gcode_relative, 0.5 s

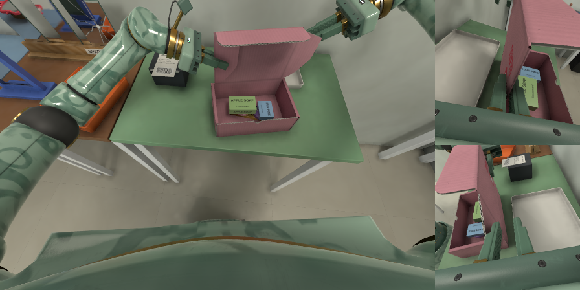R 638 -284 189, -1 87 -50, 100 0 -1, 20. L 594 -40 147, 0 -91 -41, -100 0 0, 6. Base. Camera 191 -3 452, 43 -2 -90, -5 -100 0

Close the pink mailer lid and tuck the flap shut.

T1 G91 G1 X-24.1 Y-4.1 Z-37.1 A5.3 B-0.3 C-0.5 S56.2
T2 G91 G1 X0.0 Y0.0 Z0.0 A0.0 B0.0 C0.0 S0.0
